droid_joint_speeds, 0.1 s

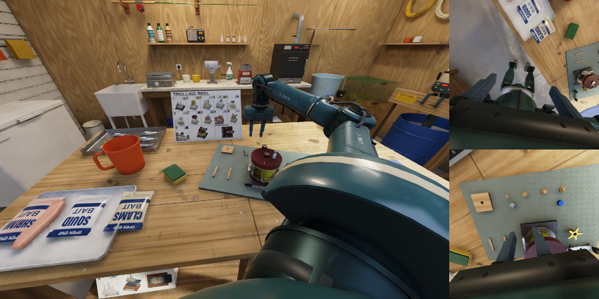R joints 74 86 -62 80 -93 102 47, 382 -589 171, 0 1 -100, -81 -59 0, 34. L joints 160 3 -121 63 -20 108 -130, 352 19 513, 0 0 -100, 0 -100 0, 110. Torso joints 448. Base. Head -47 35. Camera 89 -65 493, 55 -60 -57, -74 -68 0

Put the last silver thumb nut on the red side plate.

[-0.02, -0.33, 0.03, -0.46, -0.19, -0.02, -2.05, 0.69, 0.00, 0.00, 0.00, -0.01, 0.00, 0.00, 0.00, 0.00, 0.000, 0.000, 0.000, 0.00, 0.00, 0.00]
